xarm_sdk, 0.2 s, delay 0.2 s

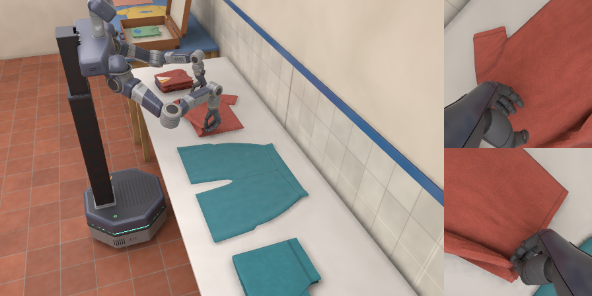R 478 -258 40, -64 0 -77, 77 0 -64, 0, tips 17 52 119, 22 58 126, 3 54 125, -12 50 122, -27 52 110. L 515 43 61, -56 0 -83, -83 1 56, 37, tips 12 -20 124, 24 -72 125, 3 -71 125, -12 -72 121, -28 -73 110. Base. Camera -13 -1881 1226, 27 74 -62, 94 -33 1
right.set_servo_cartesian([478.2, -258.0, 40.0, -140.3, -0.1, 89.7])
right.set_gripper_position(0)
right.move_thumb(16.6, 52.4, 119.5)
right.move_index(22.4, 58.1, 126.2)
right.move_middle(3.4, 54.1, 124.8)
right.move_ring(-12.4, 49.7, 121.7)
right.move_little(-27.5, 51.8, 109.5)
left.set_servo_cartesian([514.9, 43.3, 61.2, 146.1, -0.1, -90.5])
left.set_gripper_position(325)
left.move_thumb(11.6, -19.8, 124.0)
left.move_index(24.2, -72.4, 125.3)
left.move_middle(2.6, -70.6, 125.4)
left.move_ring(-12.5, -71.6, 121.5)
left.move_little(-28.3, -72.9, 109.6)
base.move(0.0, 0.0, 0.0)

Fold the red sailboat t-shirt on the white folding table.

right.set_servo_cartesian([478.1, -258.7, 40.2, -140.3, -0.1, 89.8])
right.move_thumb(19.8, 72.7, 107.2)
right.move_index(19.6, 36.0, 116.1)
right.move_middle(4.4, 46.0, 120.4)
right.move_ring(-12.4, 49.6, 121.7)
right.move_little(-27.4, 52.2, 109.5)
left.set_servo_cartesian([481.6, 38.4, 73.3, 153.7, -0.2, -90.5])
left.set_gripper_position(363)
left.move_thumb(13.2, -18.3, 124.2)
left.move_index(22.2, -74.6, 125.4)
left.move_middle(3.0, -73.4, 125.6)
left.move_ring(-12.5, -74.7, 121.2)
left.move_little(-27.3, -76.5, 109.1)
